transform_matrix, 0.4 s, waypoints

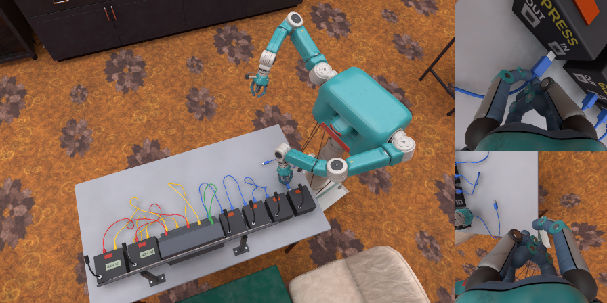R 358 -413 290, 38 18 -91, -83 -38 -42, 0, tips 0 18 95, 11 0 123, 0 -16 67, -12 0 123. L 452 23 33, 9 50 -86, 24 83 50, 0, tips 0 -18 95, 8 0 121, 0 16 67, -7 0 121. Base. Camera 1120 361 1659, -28 -37 -88, -82 58 1
right matrix: 0.421 -0.825 0.377 0.358 -0.907 -0.382 0.176 -0.413 -0.001 -0.416 -0.910 0.290; gripper: 0.000; thumb: 0.000 0.018 0.095; index: 0.011 0.000 0.123; middle: 0.000 -0.016 0.067; ring: -0.012 0.000 0.123
left matrix: -0.967 0.237 0.088 0.452 0.249 0.831 0.497 0.023 0.044 0.503 -0.863 0.033; gripper: 0.000; thumb: 0.000 -0.018 0.095; index: 0.008 0.000 0.121; middle: 0.000 0.016 0.067; ring: -0.007 0.000 0.121
base: 0.000 0.000 0.000

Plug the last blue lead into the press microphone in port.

right matrix: 0.421 -0.825 0.377 0.357 -0.907 -0.382 0.176 -0.413 -0.001 -0.416 -0.909 0.290; thumb: 0.000 0.023 0.085; middle: 0.000 -0.016 0.075; ring: -0.012 0.000 0.122
left matrix: -0.968 0.235 0.089 0.454 0.247 0.832 0.496 0.026 0.043 0.502 -0.864 0.034; thumb: 0.000 -0.023 0.085; index: -0.001 0.000 0.116; middle: 0.000 0.016 0.075; ring: 0.002 0.000 0.116
